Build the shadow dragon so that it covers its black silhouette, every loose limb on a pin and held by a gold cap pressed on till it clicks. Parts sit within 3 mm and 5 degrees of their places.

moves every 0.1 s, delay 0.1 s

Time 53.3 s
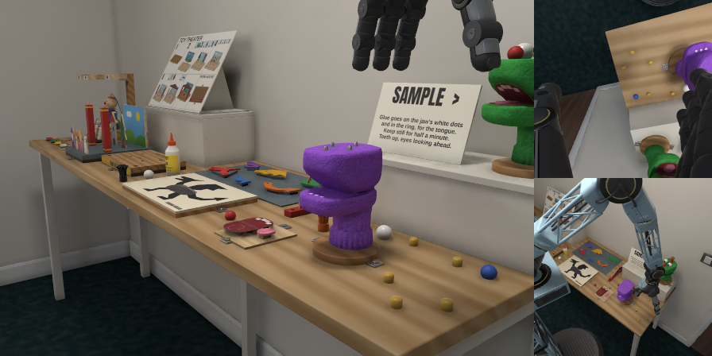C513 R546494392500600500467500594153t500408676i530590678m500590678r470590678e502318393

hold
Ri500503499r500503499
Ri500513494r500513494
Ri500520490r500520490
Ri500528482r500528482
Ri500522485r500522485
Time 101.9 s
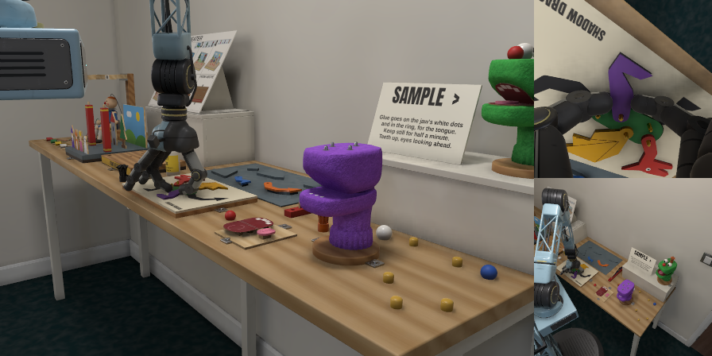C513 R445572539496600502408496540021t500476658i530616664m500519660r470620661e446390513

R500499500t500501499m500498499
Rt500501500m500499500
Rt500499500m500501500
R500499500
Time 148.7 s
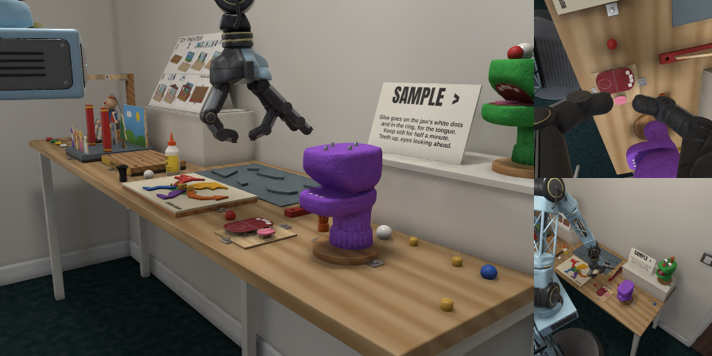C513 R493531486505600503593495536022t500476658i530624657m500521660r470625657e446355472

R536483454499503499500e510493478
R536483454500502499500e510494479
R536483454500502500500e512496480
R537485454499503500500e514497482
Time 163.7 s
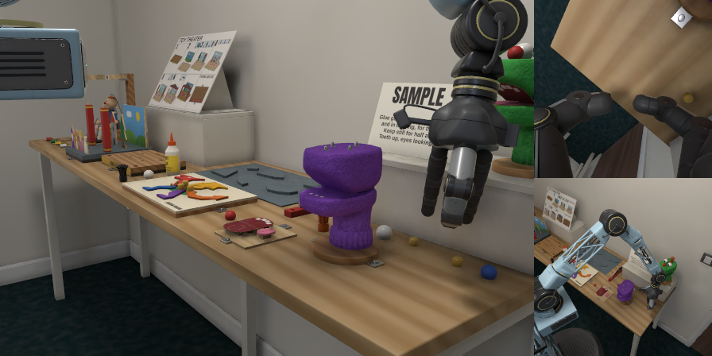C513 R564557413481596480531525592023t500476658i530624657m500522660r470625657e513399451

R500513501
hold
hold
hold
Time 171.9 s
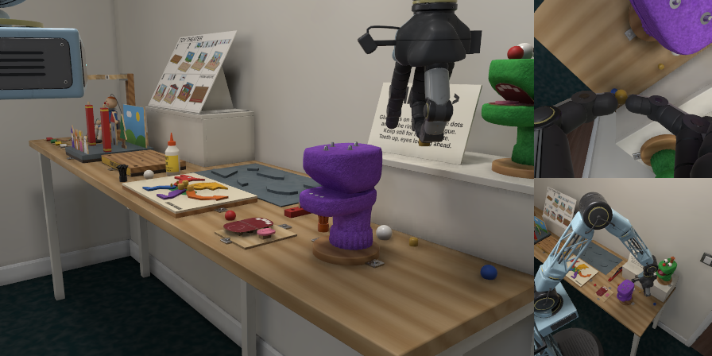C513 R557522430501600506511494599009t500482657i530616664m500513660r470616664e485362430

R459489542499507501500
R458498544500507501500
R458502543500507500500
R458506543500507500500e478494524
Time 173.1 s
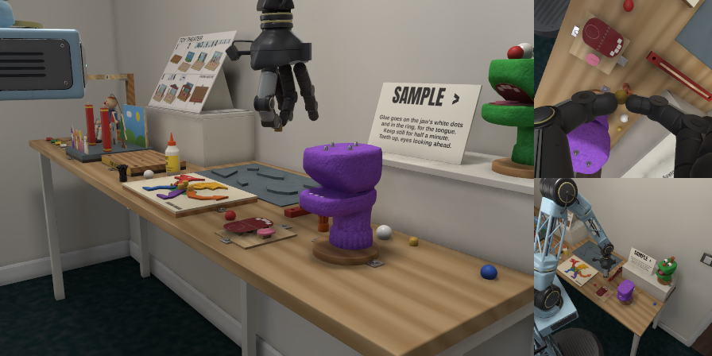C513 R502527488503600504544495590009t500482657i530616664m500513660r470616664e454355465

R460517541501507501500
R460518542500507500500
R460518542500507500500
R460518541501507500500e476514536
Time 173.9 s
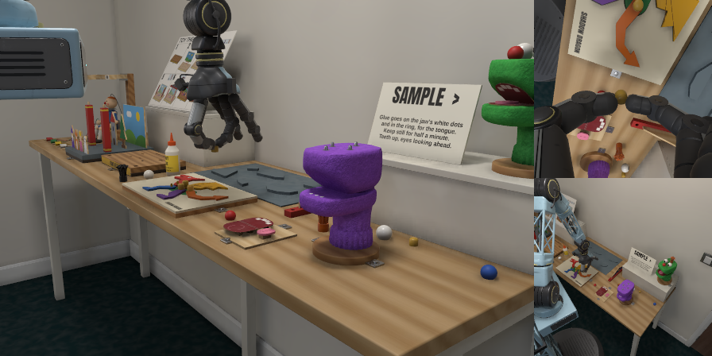C513 R470543522503600504561495579009t500482657i530616664m500513660r470616664e436365493

R461521541500507500500
R461522541501507500500
R462522539501506500500
R466522534501505500500
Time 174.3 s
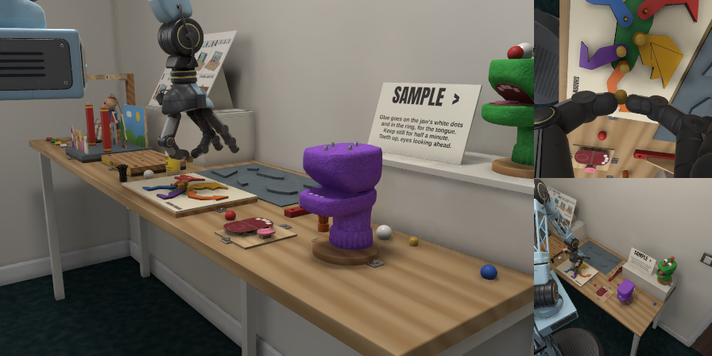C513 R453552540504600503569495572009t500482657i530616664m500513660r470616664e420375507

R472521529501505500500
R482520519
R490518510501502501500
R496511504
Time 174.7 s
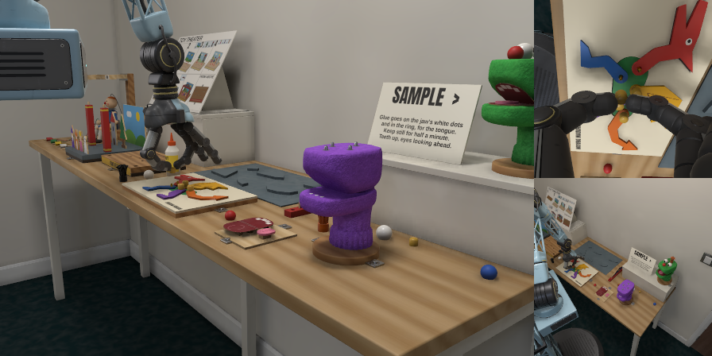C513 R441561552504600503574495567009t500482657i530616664m500513660r470616664e409385516

hold
hold
hold
R501504500
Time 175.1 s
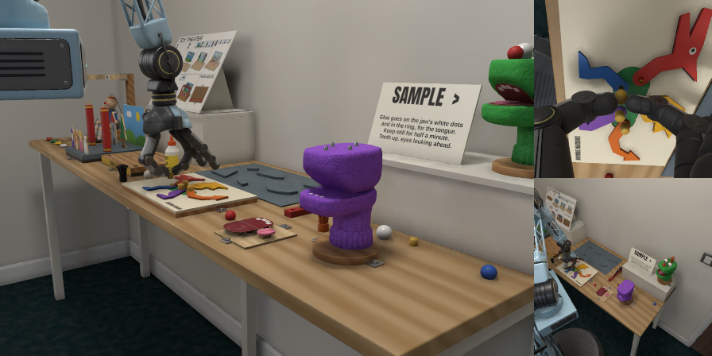C513 R440564553504600504575495566009t500482657i530616664m500513660r470616664e410387518

R501507500
R501508500
R501507500
R500506500
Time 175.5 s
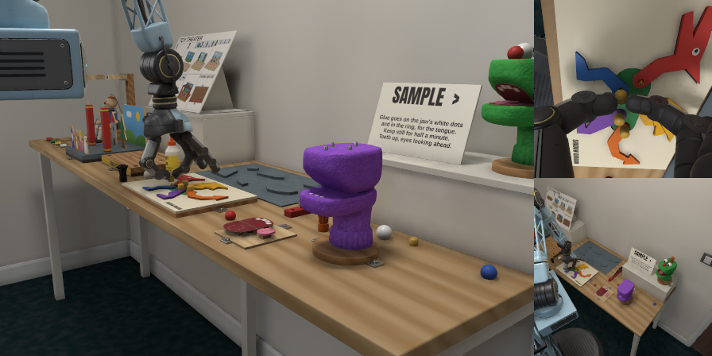C513 R440567553504600504575495566009t500482657i530616664m500513660r470616664e412389519

R500506500
hold
hold
hold
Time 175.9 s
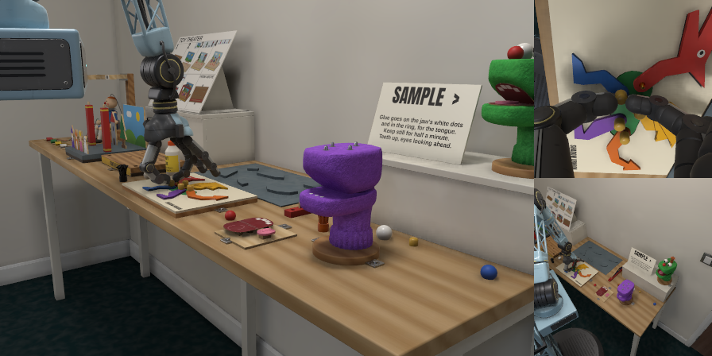C513 R440569554504600504575495566009t500482657i530616664m500513660r470616664e413391520

Rt500501500
R500499500m500499500
Rt500499500m500501500
hold
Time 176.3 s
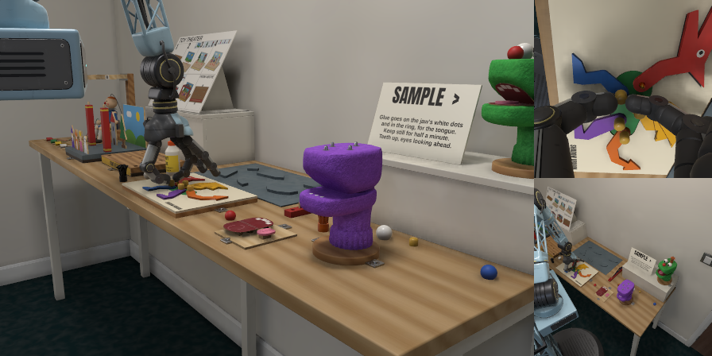C513 R440569554503600504575495566009t500481658i530616664m500513660r470616664e413391520

Rt500498500m500502500
Rt500497500i500503498m500505500r500503498
Rt500495500i500506496m500507500r500506496
Rt500496500i500507495r500506495
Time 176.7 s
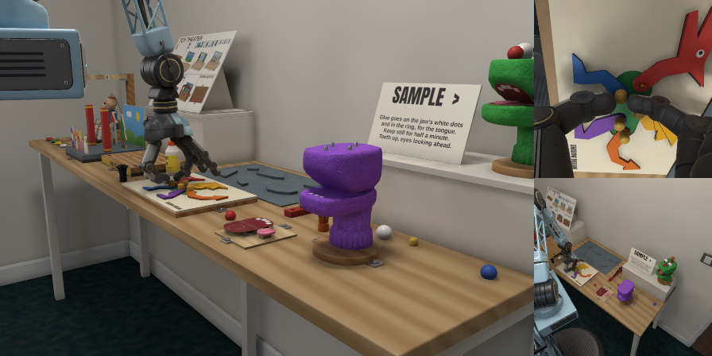C513 R440569554504600504575495566014t500479658i530617663m500516660r470618663e413391520

Rt500498500i500505496r500505496
R500500499r500504497
Ri500501498
hold
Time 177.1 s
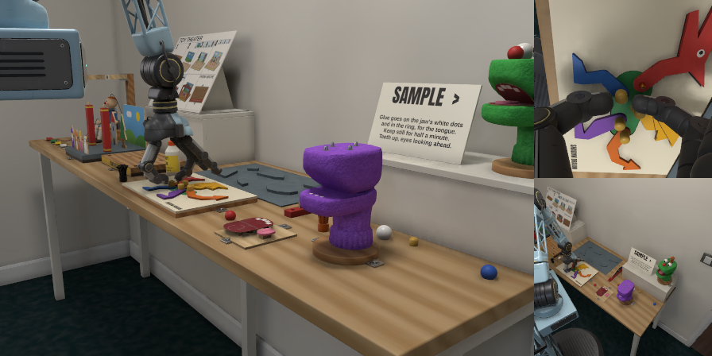C513 R440569553504600504575495566021t500477657i530623658m500521660r470623658e413391520

Ri500502498
Ri500505496
Ri500505496
hold
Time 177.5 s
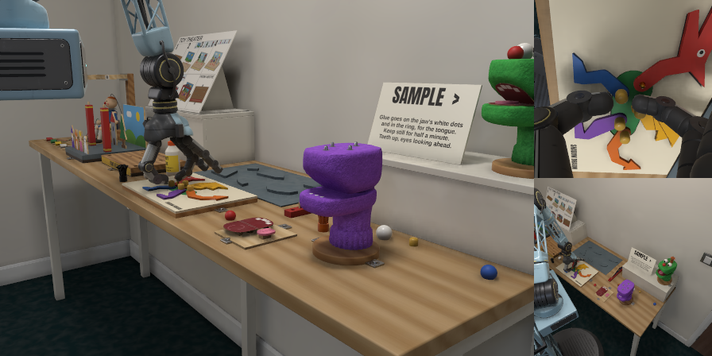C513 R440569553504600504575495566021t500477658i530624657m500521660r470625657e413391520

R500498500
R500492500
R500484500
R500473500
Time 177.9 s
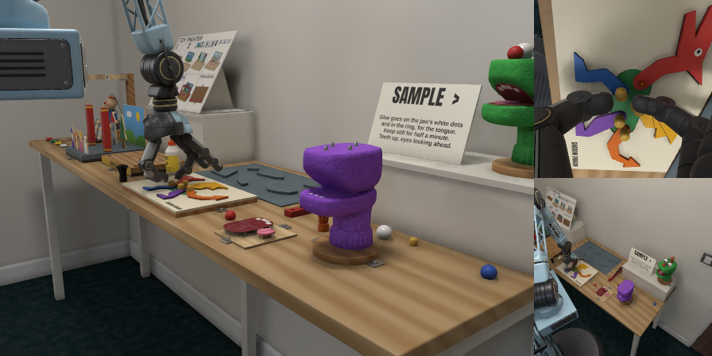C513 R440565554504600504575495566021t500477658i530624658m500521660r470625657e411388518

R502464498500499500500e481475481
R512461488499496500500e493472477
R523463478498493501500e511471475
R536471469497491503500e528475476
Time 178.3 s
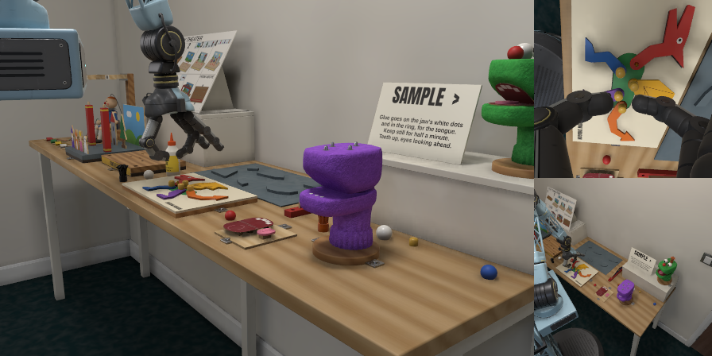C513 R443551550503600504572495569021t500477658i530623658m500521660r470625657e408380511

R541480463497488503500e537480479
R542485460496487503500
R543485461496487503500
R544485460496488503500
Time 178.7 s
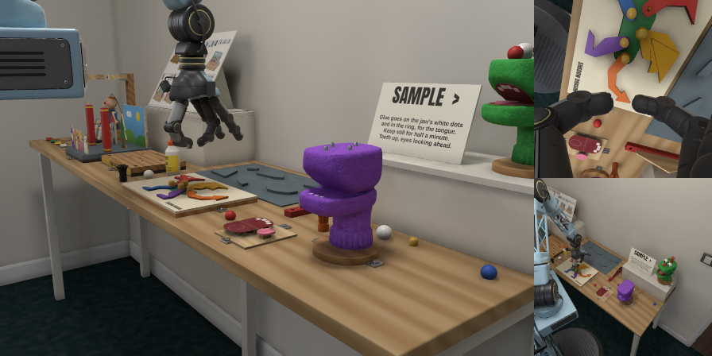C513 R463542532498600499556502583021t500477658i530623658m500521660r470625657e427368499

R544485461496488502500
R543485461496487502500
R543486461496487502500e522493483
R543486460496488501500
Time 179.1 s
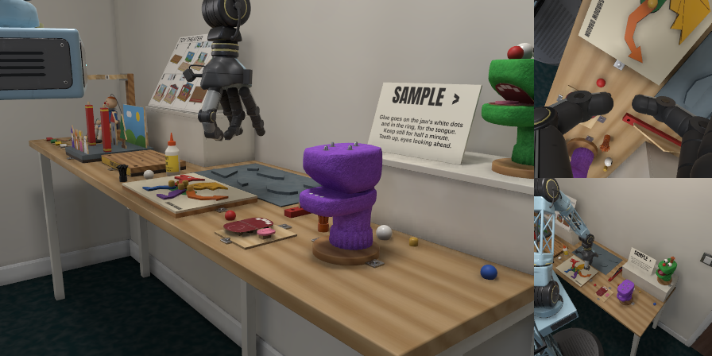C513 R479536517496600494541507591021t500477658i530623658m500521660r470625657e437365492

R542486460495488501500
R543485461495487501500
R544486461495487501500
R543486461496487501500
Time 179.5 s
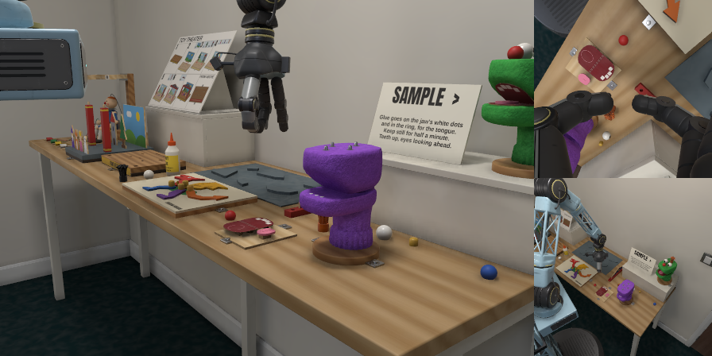C513 R500529497495599486521514597021t500477658i530623658m500521660r470625657e448362482

R542486461496487500500e515498488
R543486461495488500500
R542486462495488500500
R543486461495487499500
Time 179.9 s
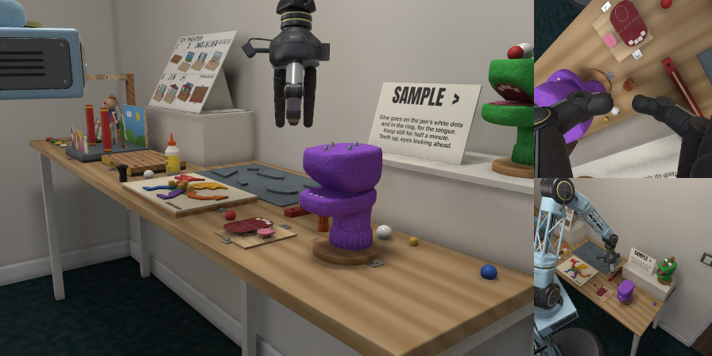C513 R518523480498598480502520598021t500477658i530623658m500521660r470625657e456361476

R542486460495487499500
R542486461496487499500
R543486461496487499500e513501489
R543486461495488499500e513502490
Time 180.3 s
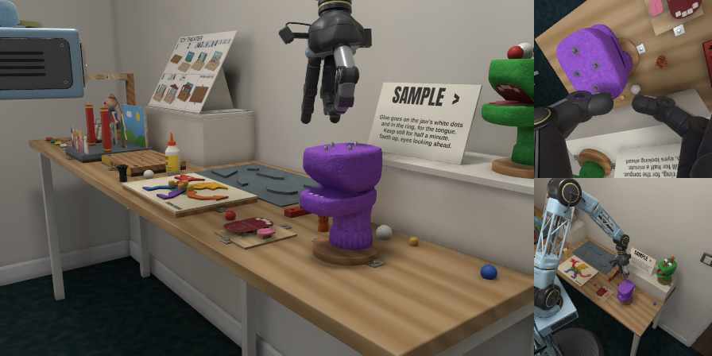C513 R537517463503597474483526595021t500477658i530623658m500521660r470625657e463361469

R542486461495488498500e514502488
R542486461496487498500e514501487
R542486460496487498500
R542488461496487498500
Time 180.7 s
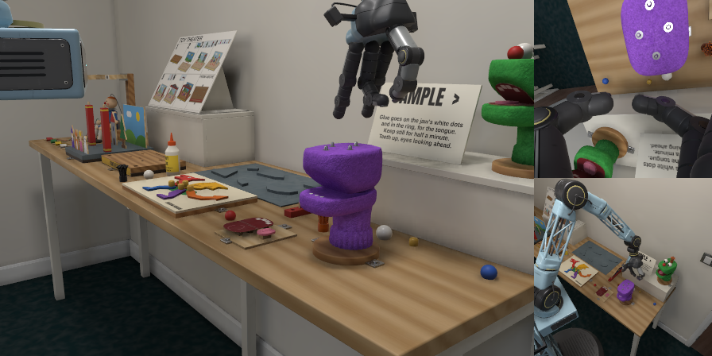C513 R553511448509595470467531589021t500477658i530623658m500521660r470625657e468361465

R543489461496487497500
R543491460496487497500
R540496461496487497500
R532516470497490498500
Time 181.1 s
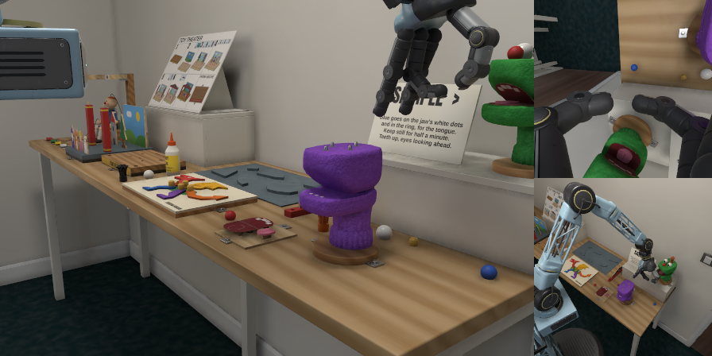C513 R572507430517593467452537579021t500477658i530623658m500521660r470625657e475362457

R522537480498494498500
R511553491499497498500e531532515
R503559498
R498561501
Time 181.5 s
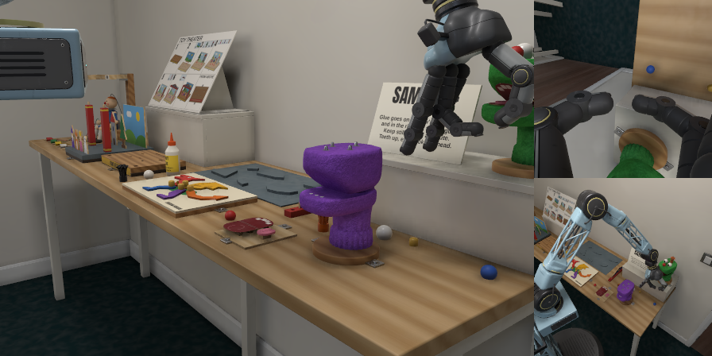C513 R580527422522592466446540574021t500477658i530623658m500521660r470625657e491375458

R498560501
R498555502
R499546502
R499536501
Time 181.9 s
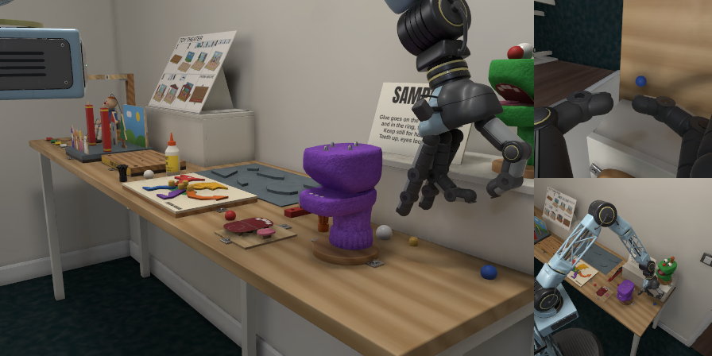C513 R580550423522591466446540574021t500477658i530623658m500521660r470625657e502391464

R499526500
R499514500500499500500
hold
hold
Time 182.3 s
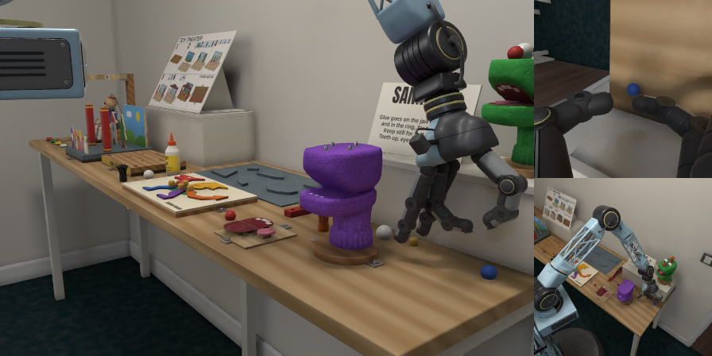C513 R580557423522591466446541574021t500477658i530623658m500521660r470625657e505397466

hold
R498500510
R496501520
R495502524
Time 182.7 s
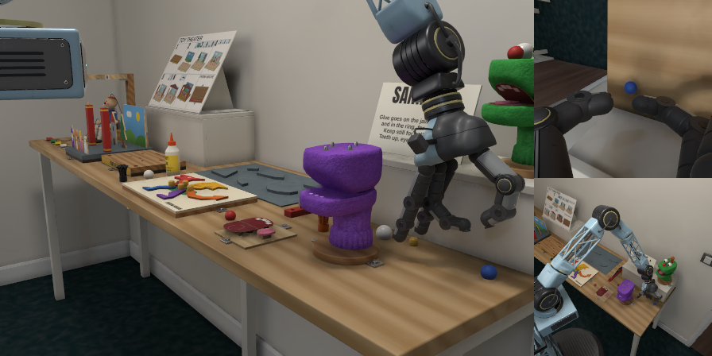C513 R579557426522592466446540574021t500477658i530623658m500521660r470625657e505397467

R496504522
R497506518
R497508514
R498510509
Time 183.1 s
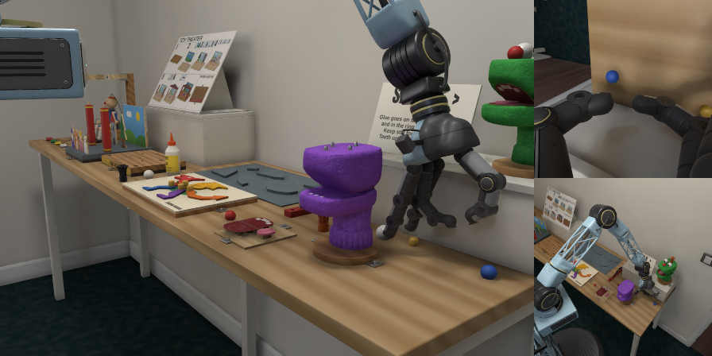C513 R578559434522591466446541574021t500477658i530623658m500521660r470625657e502398473

R499510504
R500508501
R500506500
R500503496
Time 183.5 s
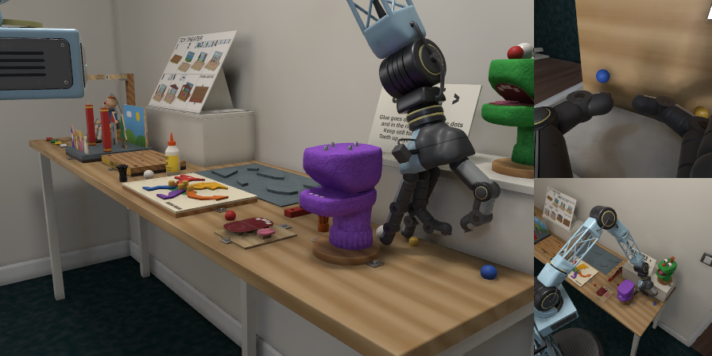C513 R577563436522591466446541574021t500477658i530623658m500521660r470625657e503402475

R501500492
R502499490
R503500490
R502500490e502502498
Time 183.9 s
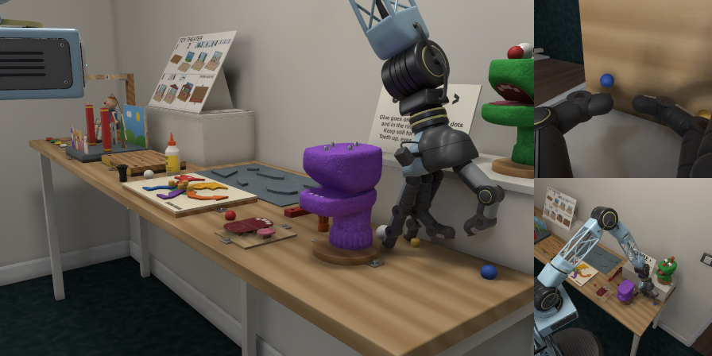C513 R578564433522591466446540574021t500477658i530623658m500521660r470625657e504402474

R502500490e502501498
R502500490e503500495
R502500490e503500494
R502500490e503500494
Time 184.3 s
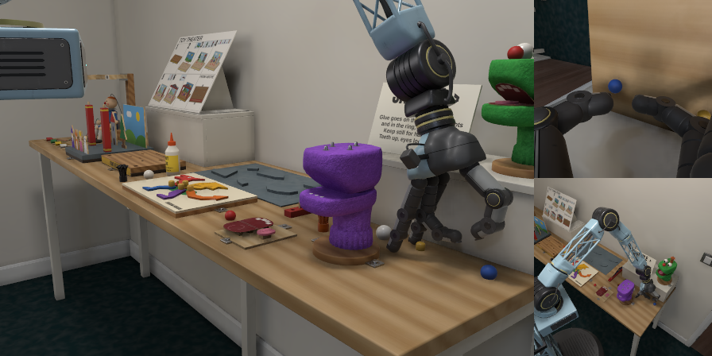C513 R579564428522591466446540574021t500477658i530623658m500521660r470625657e506402471

R502499491e503499494
Re502499496
R500500498
hold
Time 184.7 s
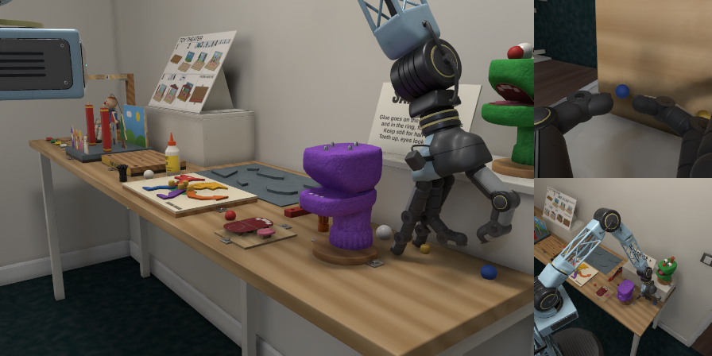C513 R579564426522591466446540574021t500477658i530623658m500521660r470625657e506402470

hold
R502500501
R504500502
R503500496
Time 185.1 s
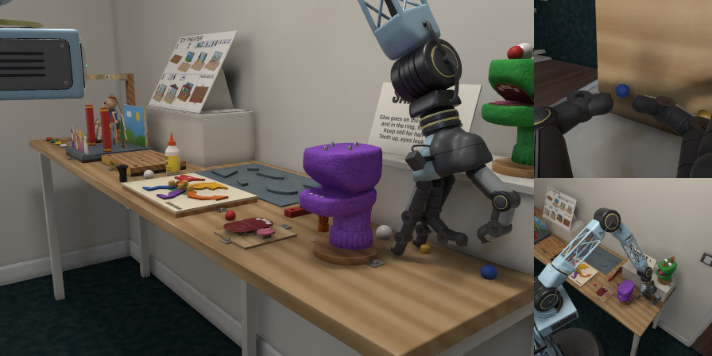C513 R580564426522591466446540574021t500477658i530623658m500521660r470625657e507402469

R501500489
R501500485
R501500485
R501500486
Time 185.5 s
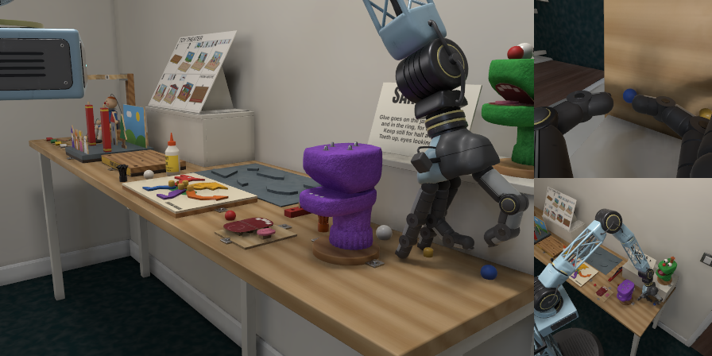C513 R581564421522591466446540574021t500477658i530623658m500521660r470625657e508402466

R501499485
R501499485
R501500487
R501500492
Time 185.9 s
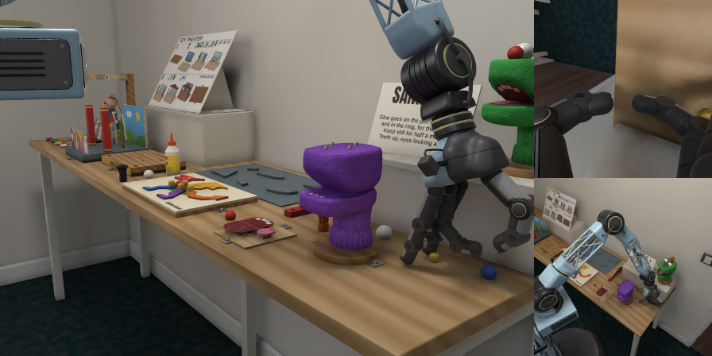C513 R581564415522591466446540574021t500477658i530623658m500521660r470625657e510402463

hold
hold
hold
R500500493
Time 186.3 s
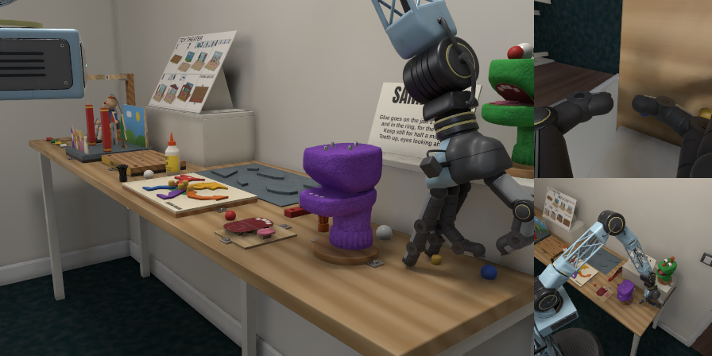C513 R581564414522591466446540574021t500477658i530623658m500521660r470625657e510402461

R501500487
R501500484
R501500484
R501500484
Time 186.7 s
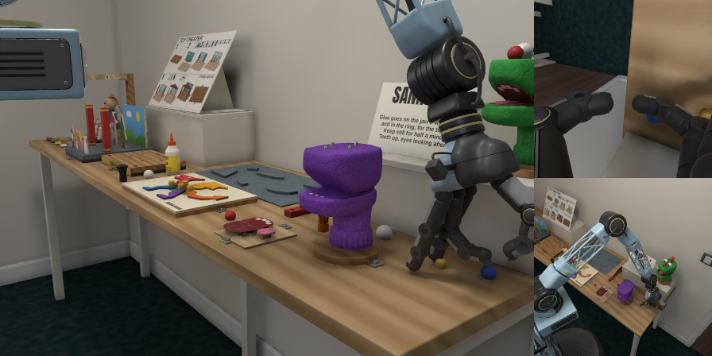C513 R582564408522591466446540574021t500477658i530623658m500521660r470625657e512402457

R501500484
R501500484
R501500486
R501500491
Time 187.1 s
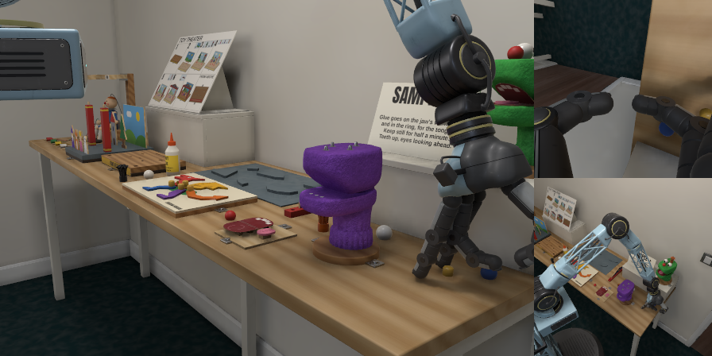C513 R582564401522591466446540574021t500477658i530623658m500521660r470625657e514401452

hold
hold
hold
R499494500
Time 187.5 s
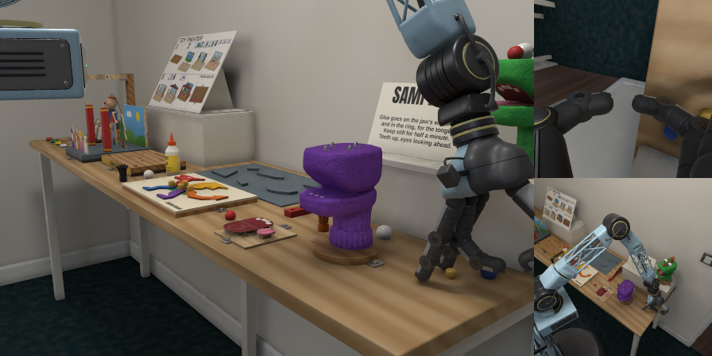C513 R582564400522591466446540574021t500477658i530623658m500521660r470625657e514401451

R498488501501501500500
R494483507504505502500
R489483514508509505500
R485487522513513507500
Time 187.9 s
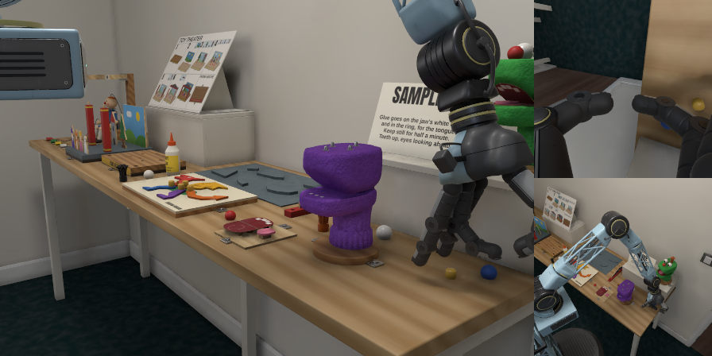C513 R581559403519593469449537578021t500477658i530623658m500521660r470625657e512397448

R482493529517516509500
R484499534519518508500e502490448
R487504536520518507500e505498451
R491513531518515506500e509508458
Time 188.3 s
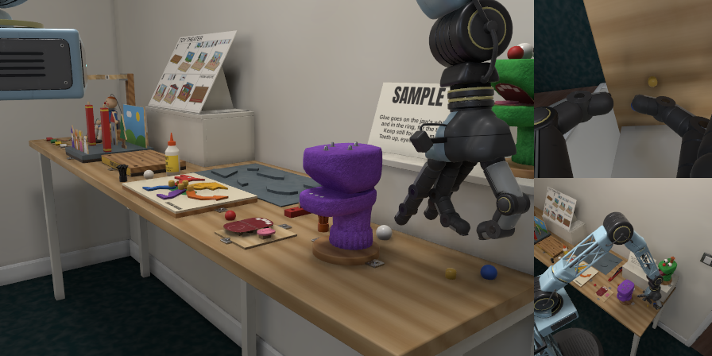C513 R573557418503600492470508595021t500477658i530623658m500521660r470625657e512389426

R495521521514511504500e513517466
R498524512508506502500e512518478
R499520505
R499512501
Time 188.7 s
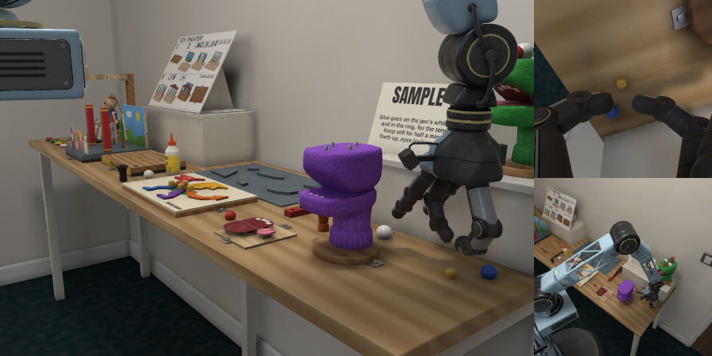C513 R571565424499600505479495598021t500477658i530623658m500521660r470625657e515394418

hold
hold
hold
R500505500
